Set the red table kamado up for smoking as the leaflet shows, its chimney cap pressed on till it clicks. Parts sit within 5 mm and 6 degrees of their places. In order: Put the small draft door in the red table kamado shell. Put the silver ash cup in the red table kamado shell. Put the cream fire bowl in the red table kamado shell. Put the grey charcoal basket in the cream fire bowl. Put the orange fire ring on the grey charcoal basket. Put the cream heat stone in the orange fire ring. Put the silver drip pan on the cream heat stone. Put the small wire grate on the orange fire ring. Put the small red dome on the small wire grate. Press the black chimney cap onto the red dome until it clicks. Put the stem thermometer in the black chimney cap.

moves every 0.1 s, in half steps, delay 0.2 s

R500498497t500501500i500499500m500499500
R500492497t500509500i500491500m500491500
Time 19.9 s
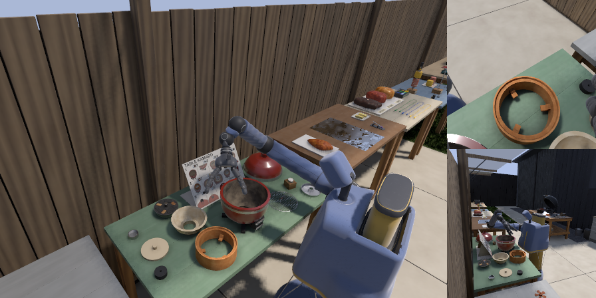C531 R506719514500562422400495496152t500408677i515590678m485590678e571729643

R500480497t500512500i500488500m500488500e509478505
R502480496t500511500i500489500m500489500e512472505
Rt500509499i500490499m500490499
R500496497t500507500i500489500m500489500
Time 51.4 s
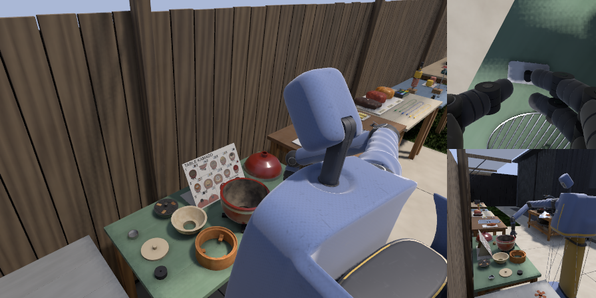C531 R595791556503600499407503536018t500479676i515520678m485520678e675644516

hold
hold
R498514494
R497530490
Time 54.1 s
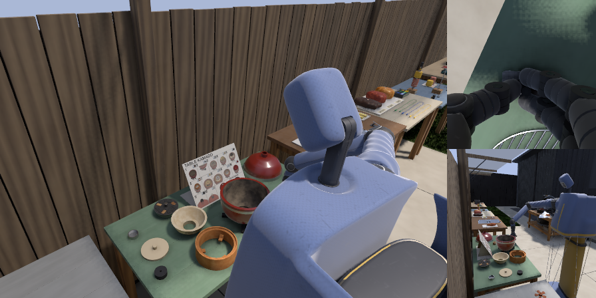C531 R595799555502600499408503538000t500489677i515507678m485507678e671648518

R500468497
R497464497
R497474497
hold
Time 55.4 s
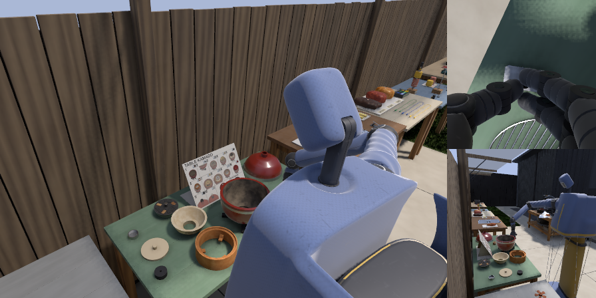C531 R595794555502600499408503538000t500490677i515506678m485506678e674645517

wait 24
R503490500500506500500t500499500i500501500m500501500
R507484505500512500500t500495500i500506500m500506500
R506482508500512500500t500490500i500511500m500511500
R505484506500510500500t500490500i500512500m500512500
hold
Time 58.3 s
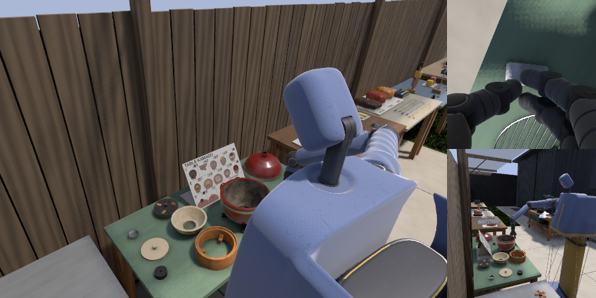C531 R596791556502600499410503544002t500486677i515511678m485511678e675645516

R502494499
hold
hold
R495512491502500499500
R490528485
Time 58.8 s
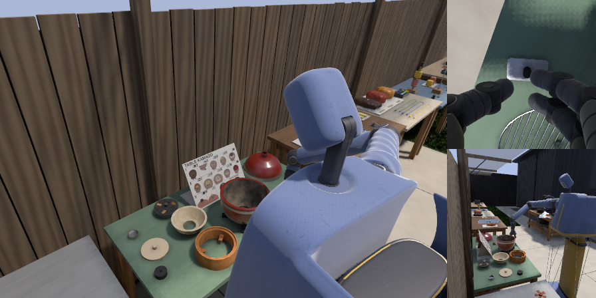C531 R596791557502600499411503546017t500479677i515519678m485519678e675644516

R491534486
R496528493e485512507
R499514496
hold
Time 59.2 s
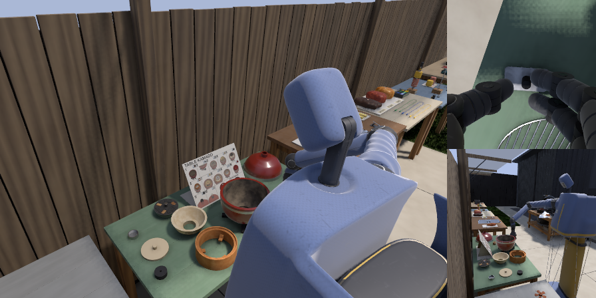C531 R595797555503600499411503546017t500479677i515519678m485519678e672647517

hold
Rt500505500i500496500m500496500
Ri500495500m500495500
Rt500505500i500495500m500495500
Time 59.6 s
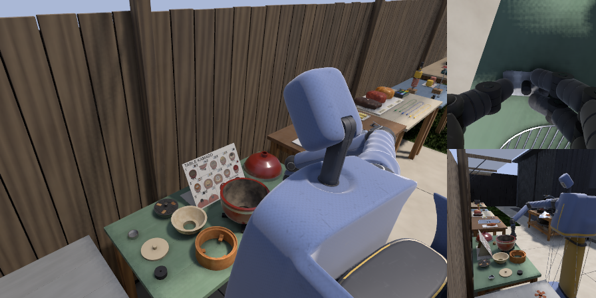C531 R595798554503600499411503546017t500479677i515519678m485519678e672647517

Rt500505500i500495500m500495500
Rt500505500i500495500m500495500
Rt500505500i500495500m500495500
R500498497t500505500i500495500m500494500
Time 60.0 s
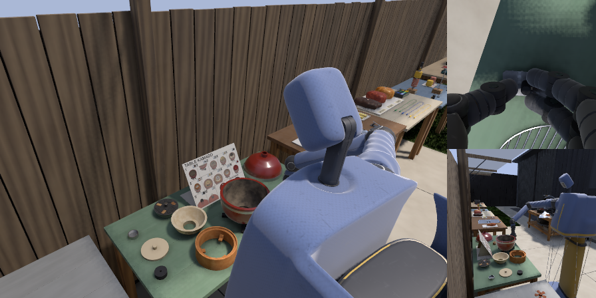C531 R595798555503600499411503546005t500486677i515513678m485513678e672647517

R500500497t500501499i500499499m500499499
R500502497
R499504498
R499506498t500502500i500499500m500499500
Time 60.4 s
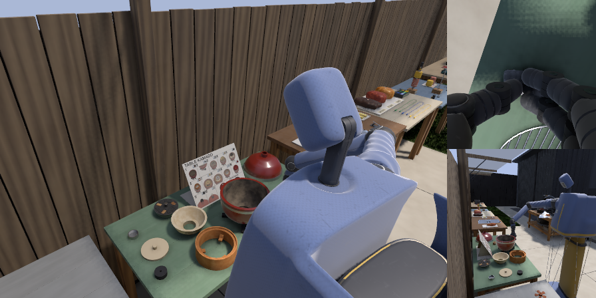C531 R595799554503600499411503546000t500490677i515509678m485509678e672648517

Rt500502500
hold
hold
hold
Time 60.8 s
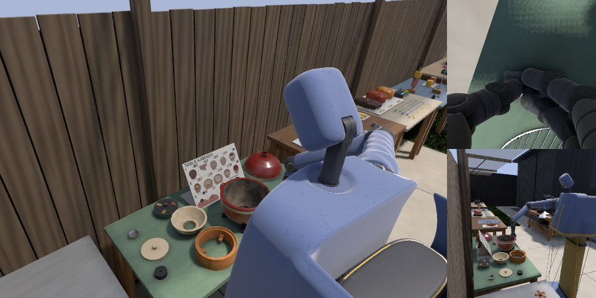C531 R595799555503600499411503546000t500490676i515509678m485509678e671648518

R500490497
R500478497
R500468497
R499466496
R500476497
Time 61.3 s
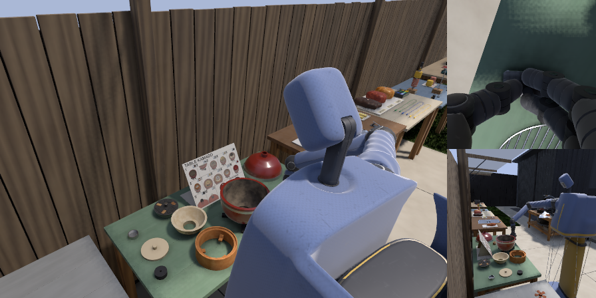C531 R595796555503600499411503546000t500490676i515509678m485510678e673647517

hold
R499496498
hold
R497494497
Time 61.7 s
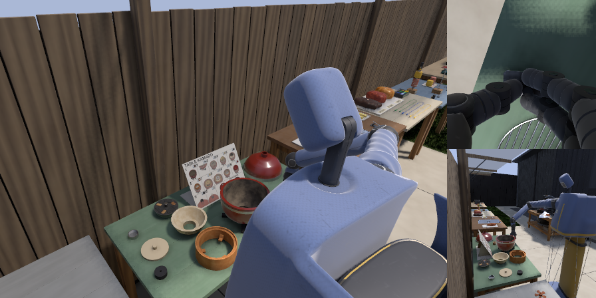C531 R595793554503600499411503546000t500490676i515509678m485510678e674646516

R496482493503506503500
R494468489508512506500
R491472486515524516500
R489484480523538525500
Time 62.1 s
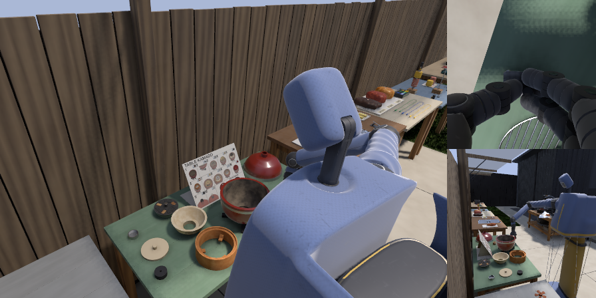C531 R594790554500600502413500550000t500490676i515509678m485510678e677644515

R489492478525546534500
R487496477524548539500
R485498479523546541500
R484500477520544543500
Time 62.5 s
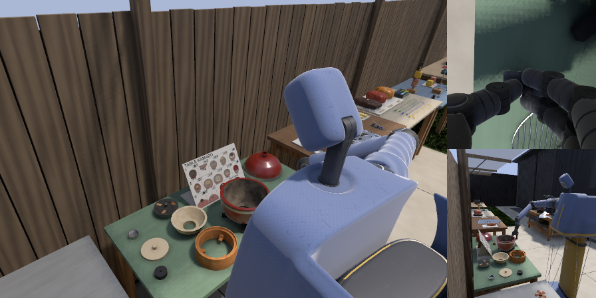C531 R591789550482596521437472572000t500490676i515509678m485509678e692643503

R485500479518544547500
R487500477515542550500
R487500477513538551500e518508480
R488500479512536552500e504520492
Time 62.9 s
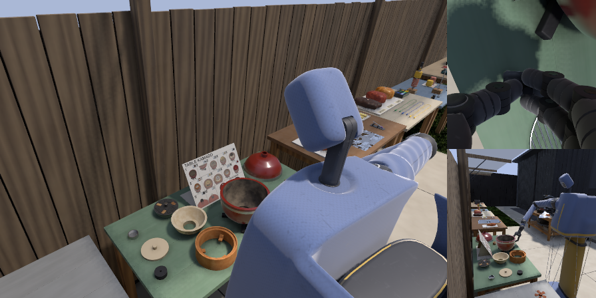C531 R587789547463583541476448582000t500490676i515509678m485509678e702644494

R486500480510534554500e495540497
R487504477509532555500e484558503
R485502479507528559500e472570510
R485502479505526560500
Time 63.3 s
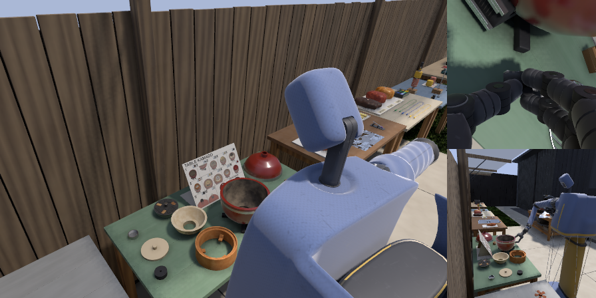C531 R583789543448563558520443580000t500490676i515509678m485509678e701650493

R484504477504524561500
R484504477504520561500
R485504479503516564500
R484506480502514566500
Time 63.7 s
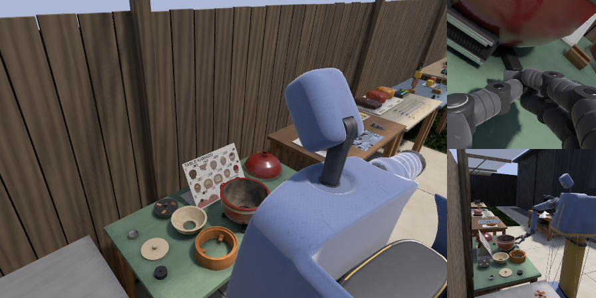C531 R580789540437539567552457574000t500490676i515509678m485509678e696663494

R484510480501510561500e440618487
R484512480501506558500
R487520485501504543500e458596470
R490528488502502522500e477572465
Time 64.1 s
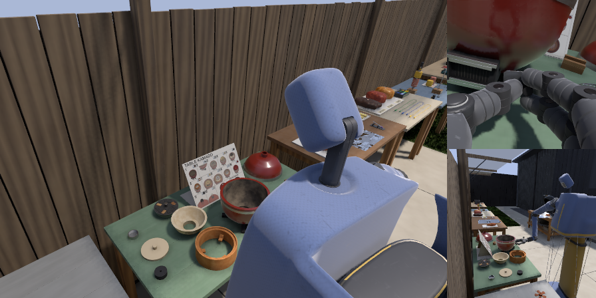C531 R577790536432506573572491568000t500490676i515509678m485509678e683690492

R495518491502502509500e491540476
R499506496
hold
R499498498
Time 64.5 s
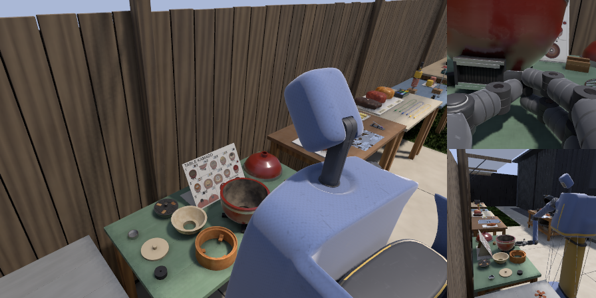C531 R576794535432498573573498568000t500490676i515509678m485509678e680700487

hold
hold
R486496489500502497500e505506491
R469494478501504494500e509514480
R463494474502504493500e507520477
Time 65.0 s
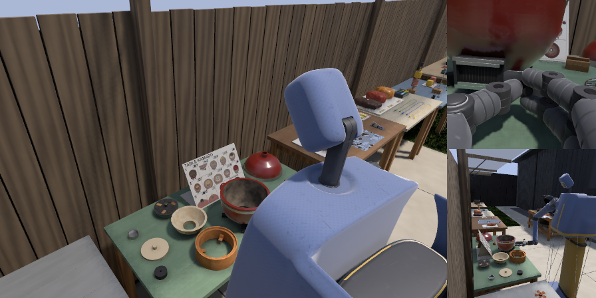C531 R574795534433499574574497567000t500490676i515509678m485509678e680701486

R461494475e504520476
R465496482500500497500e502518480
R474496493e501514486
R482498500e501510489
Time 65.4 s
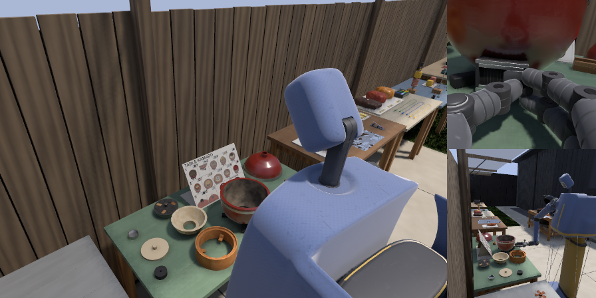C531 R566794530434501576575494565000t500490676i515509678m485509678e681705481

R488496504e502506490
R494496502500500500500
hold
hold
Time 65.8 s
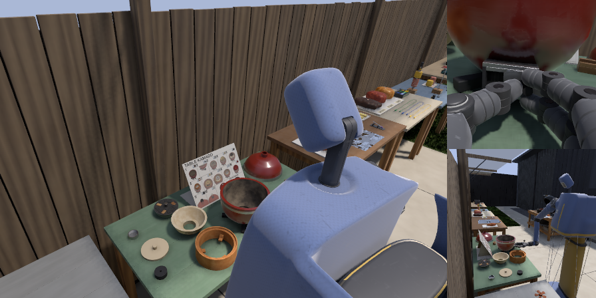C531 R564794530434501576575494565000t500490676i515509678m485509678e682706479

R497498500
R496498501e505504491
hold
R500496500
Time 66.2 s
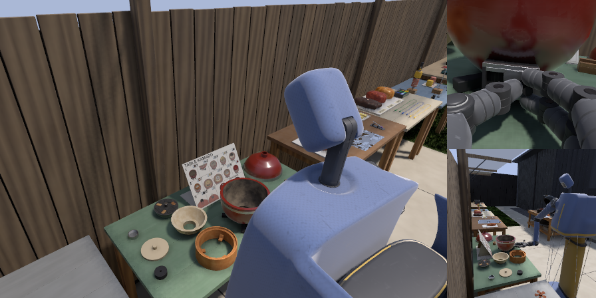C531 R563794531434501576575494565000t500490676i515509678m485509678e682707479

hold
hold
R500498497
R503500497e509504485
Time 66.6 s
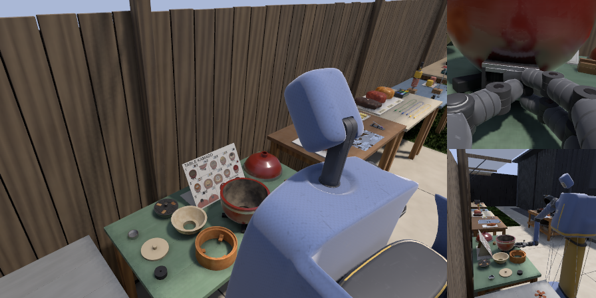C531 R563794531434501575575494566000t500490676i515509678m485509678e682707478

R515500506e519500479
R525496515e520492489
R529496523e516486497
R527496524e515488493
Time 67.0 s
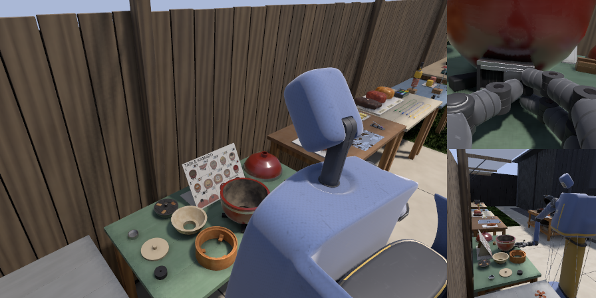C531 R566795532435501576575494565000t500490676i515509678m485509678e684707476

R521498516e514494489
R512496511e511500488
R502496509
R497496505
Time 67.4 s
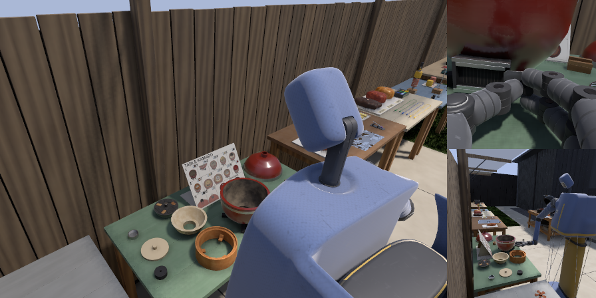C531 R571795537434501575575494566000t500490676i515509678m485509678e688704474

R493496504
R491498502
R493498498
R494496492
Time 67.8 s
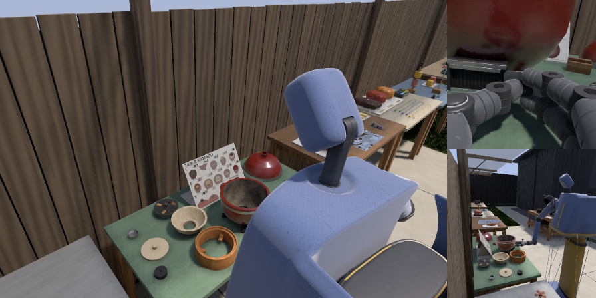C531 R570795539434501576575494565000t500490676i515509678m485509678e688705474

R490496488
R489496486
R490498488
R491498489
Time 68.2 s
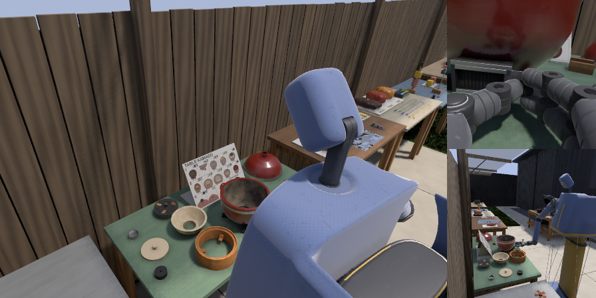C531 R568795537435501576575494565000t500490676i515509678m485509678e687706473

R491496489
R491496489
hold
hold
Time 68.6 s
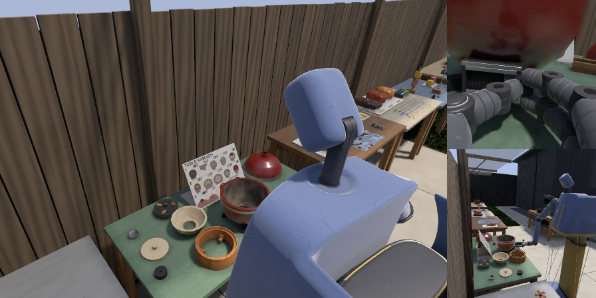C531 R566795535435501576575494565000t500490676i515509678m485509678e687707473

hold
R502496490
R506496485
R508498481
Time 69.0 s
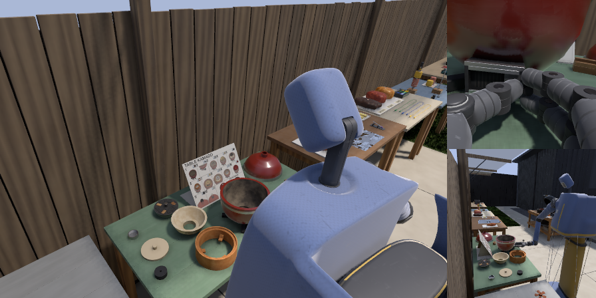C531 R566795534435501576575494565000t500490676i515509678m485509678e687707473

R509496480
R513494481500498500500
R517492489500494503500
R517488499498490504500t500497500i500503500m500502500
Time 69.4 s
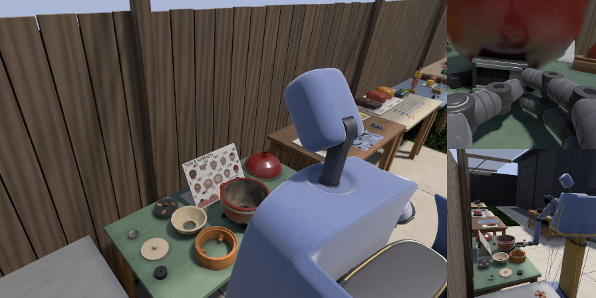C531 R568794531434501575575494566000t500491676i515509678m485509678e689706471

R516486507498488504500t500492500i500507500m500507500
R517484512497486503500t500489500i500510500m500510500e514466520
R514484511497486503500m500509500e512466521
R498486517497490503500
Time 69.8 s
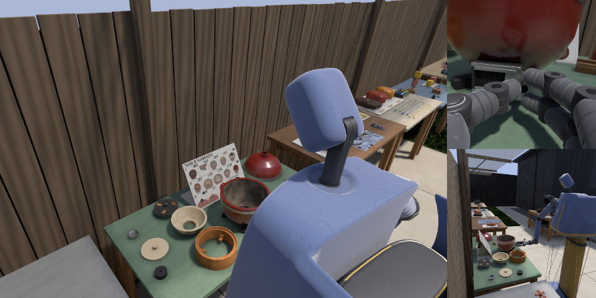C531 R572792532428501569569498572007t500484676i515514678m485514678e692700474

R484492518498494501500
R472496507
R468496493
R469496481
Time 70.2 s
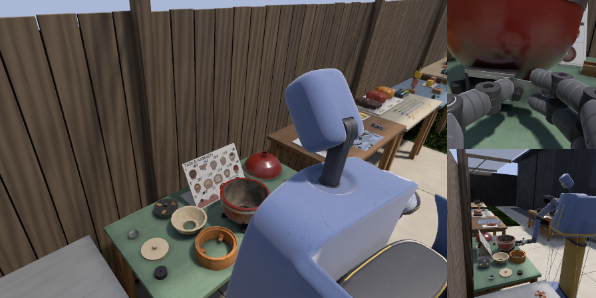C531 R570791535424500565565500576017t500480676i515519678m485519678e692698476

R471496474
R473498473
R474498475m500499500
R478498479e488510502
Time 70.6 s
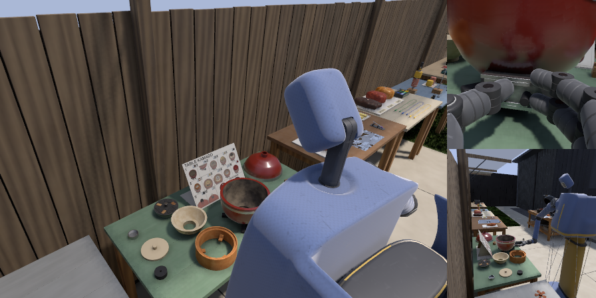C531 R564791531424501566566500576017t500480676i515519678m485520678e691700476

R483496485
R491496492
R499498493
R515496490
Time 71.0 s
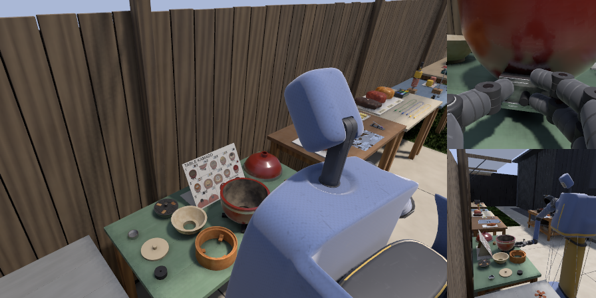C531 R560791528425501566566500575017t500480676i515519678m485520678e688702476

R530494483
R534494478
R528494477
R516496485
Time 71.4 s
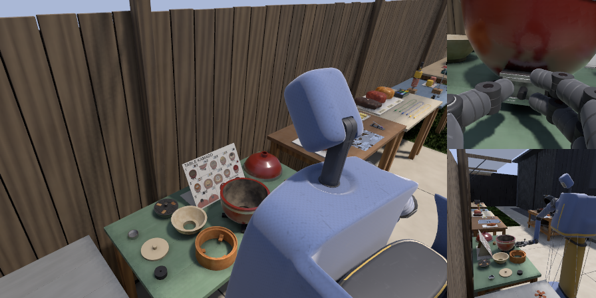C531 R565790525424501565565500576017t500480676i515519678m485520678e691700474

R505498493
hold
hold
R500474497t500495500i500505500m500504500
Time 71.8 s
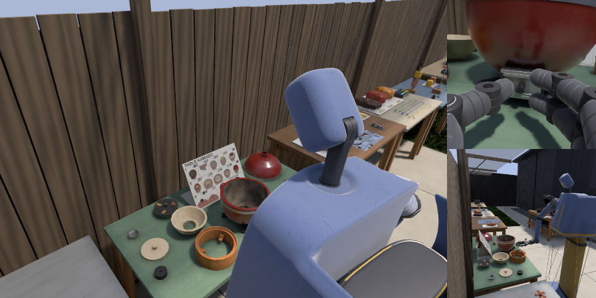C531 R567790523424501565565500576017t500480676i515519678m485520678e692700474

R500450497t500486500i500514500m500513500
R500426497t500479500i500521500m500521500e522450518
R497410497t500476500i500525500m500524500
R499398498m500518500
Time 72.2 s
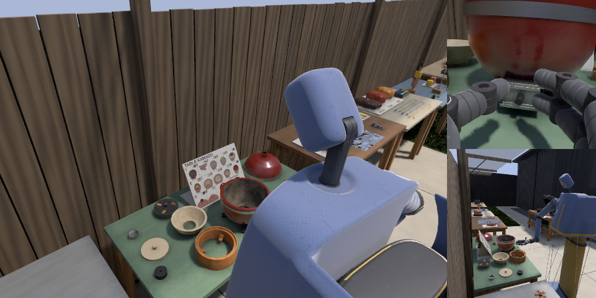C531 R567781523425501566566500575040t500468676i515530678m485530678e696693476

R500394497t500490500
R499394498i500504500
R497398500
R494418502501498489500
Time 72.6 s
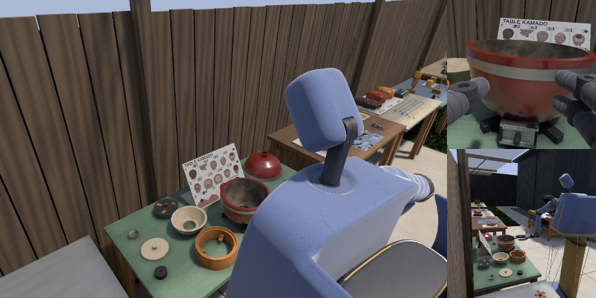C531 R567762523425501566566500575073t500451676i515547678m485547678e701681478

R493440504503498475500
R491454505502498467500
R490460503501498466500
R490462503502496465500
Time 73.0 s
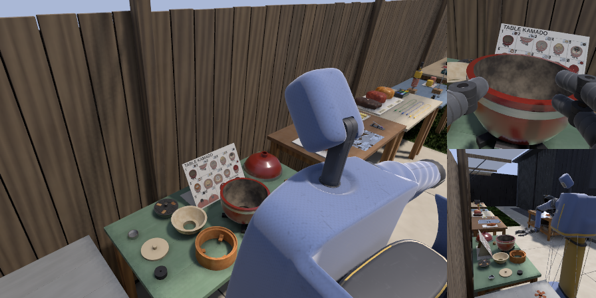C531 R566746524425510566565491576074t500451676i515548678m485548678e707665480

R488462504501494463500
R485464507499492464500
R484466508499492464500
R480466511499490464500
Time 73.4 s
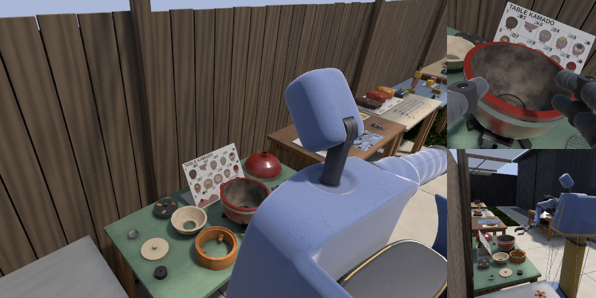C531 R563738526429532563556472578075t500450676i515548678m485548678e711646481

R479466512499490464500
R478468511498490466500
R478472511496488467500
R482478510497490474500
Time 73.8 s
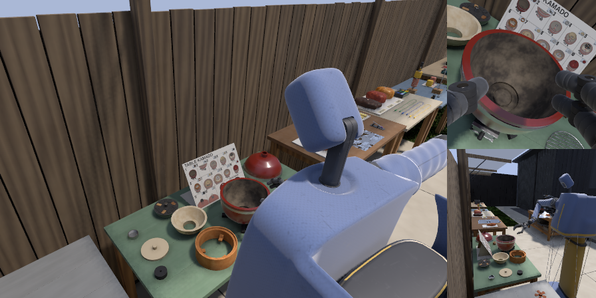C531 R559732529436550559542459581075t500450676i515548678m485548678e712636482

R486484509498492478500
R487488506498492481500
R487486506498492481500
R487488506498492481500
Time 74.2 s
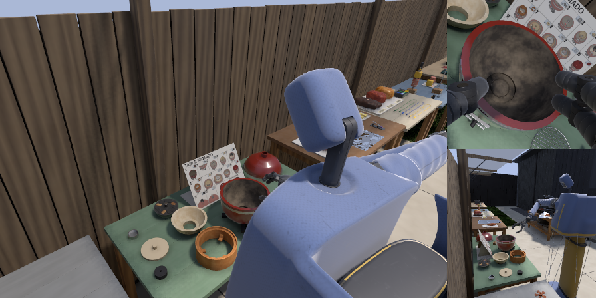C531 R556729531442561554529453584075t500450676i515548678m485548678e711635484

R485490504496492483500
R484490505497492484500
R484488508498492481500
R480488511497490477500e462530542
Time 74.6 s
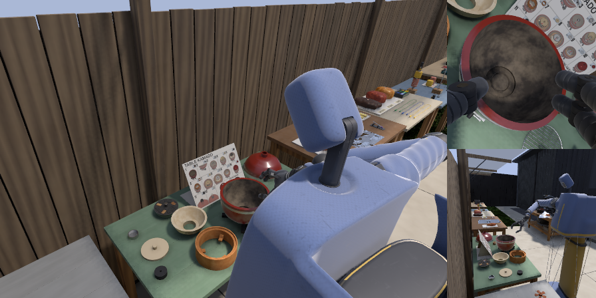C531 R553727533447569550518452586075t500450676i515548678m485548678e707639488

R475486513496486473500
R470484517493484469500
R468486518492484468500
R470486517493482467500
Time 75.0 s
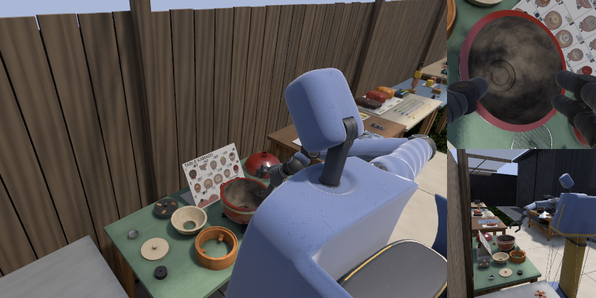C531 R548725536456579542500453588075t500450676i515548678m485548678e695648499

R470488517492482468500
R472488513493484472500e413508561
R476490509494488477500e428488551
R483492504495490484500e448484535
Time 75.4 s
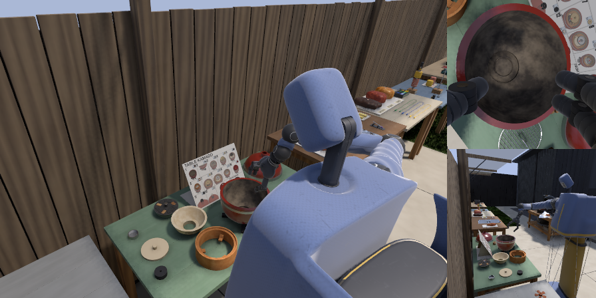C531 R543723541469589533479460589075t500450676i515548678m485548678e676653514

R487494503496494488500e468486524
Re486490511
R497498497500498497500
hold
